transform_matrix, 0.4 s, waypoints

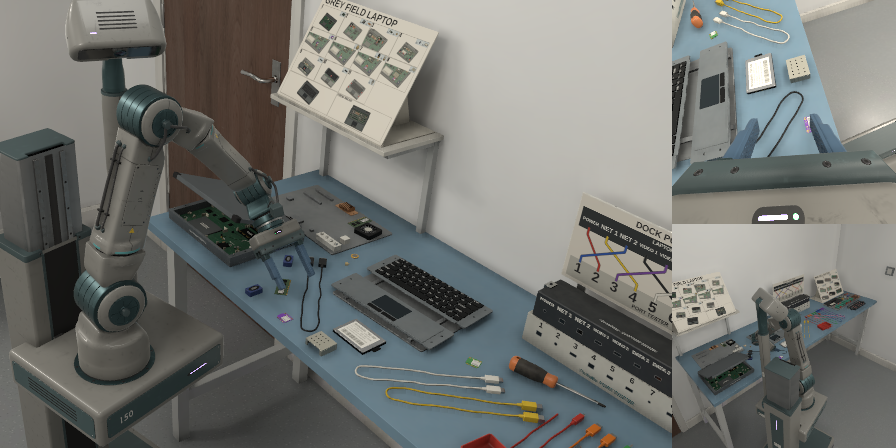R 267 339 82, 70 -12 -70, -31 -94 -15, 66. Base. Camera 1124 -801 1013, -49 73 -48, 80 59 8
matrix: 0.640 -0.312 0.703 0.267 -0.325 -0.938 -0.121 0.339 0.697 -0.151 -0.701 0.082; gripper: 0.066
base: 0.000 0.000 0.000

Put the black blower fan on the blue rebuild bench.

matrix: 0.622 -0.564 0.542 0.250 -0.711 -0.697 0.091 0.463 0.326 -0.442 -0.835 0.082
base: 0.000 0.000 -0.001
